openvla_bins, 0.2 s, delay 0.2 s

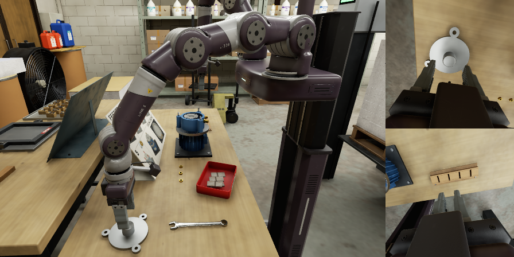R 49 -232 1294, 0 92 40, -3 -40 92, 20. L -181 235 626, 1 92 40, -4 -40 91, 60. Base. Camera 534, -1 -92 -40

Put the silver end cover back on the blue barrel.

128 128 128 128 128 128 55 128 130 128 128 128 128 163 128 128 128
